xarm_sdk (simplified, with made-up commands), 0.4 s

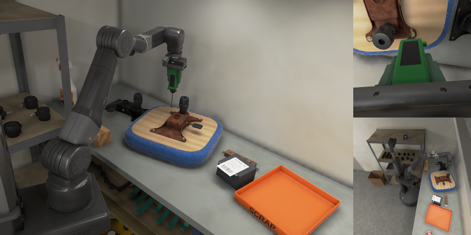R 637 350 1203, 13 10 -99, -62 79 0, 42. Base. Camera -21 -822 1711, 45 76 -47, 88 -46 9
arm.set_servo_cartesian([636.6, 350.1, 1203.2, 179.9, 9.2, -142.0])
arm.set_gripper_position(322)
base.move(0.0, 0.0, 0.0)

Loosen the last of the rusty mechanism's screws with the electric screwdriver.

arm.set_servo_cartesian([563.5, 293.1, 1202.4, 180.2, 8.7, -128.0])
arm.set_gripper_position(246)
base.move(-0.1, -0.1, 0.0)
